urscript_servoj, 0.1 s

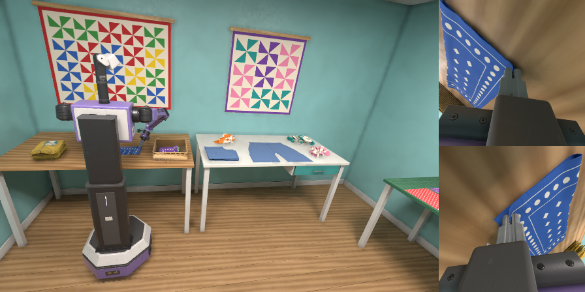R joints 80 27 59 63 115 76 -75, 496 -137 22, -37 40 -84, -84 24 49, 2. L joints 77 28 63 50 110 86 -87, 526 197 23, -37 -39 -84, 84 24 -48, 2. Torso joints 835. Base. Camera -1443 -433 881, 89 -22 -39, -20 -98 9
servoj([1.3993, 0.4685, 1.0211, 1.0926, 2.0061, 1.3292, -1.3113]) # right
rq_move(250) # right
servoj([1.3400, 0.4824, 1.0940, 0.8793, 1.9125, 1.5081, -1.5202]) # left
rq_move(250) # left
set_torso([0.835])
set_base([0.000, 0.000, 0.0000])

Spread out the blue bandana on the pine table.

servoj([1.4041, 0.4711, 1.0209, 1.0985, 2.0055, 1.3309, -1.3084]) # right
rq_move(206) # right
servoj([1.3473, 0.4883, 1.0935, 0.8902, 1.9113, 1.5097, -1.5158]) # left
rq_move(206) # left
